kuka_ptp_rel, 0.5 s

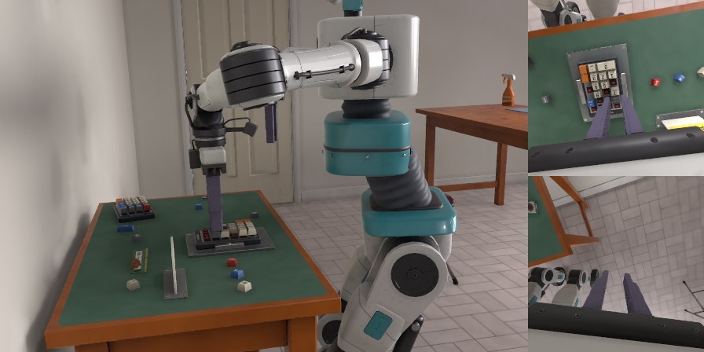R joints 101 91 -99 123 -89 92 -143, 327 -411 912, 0 0 -100, -9 -100 0, 33. L joints 87 61 -100 126 82 -81 -95, 354 242 837, -1 0 -100, -33 94 0, 22. Torso joints 335. Base. Camera 71 1297 1181, 16 -96 -22, -99 -16 -4

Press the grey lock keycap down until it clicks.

L: PTP_REL {A1 0.07, A2 0.03, A3 0.10, A4 0.29, A5 -0.31, A6 -0.09, A7 0.36}
L: GRIP(0.3)
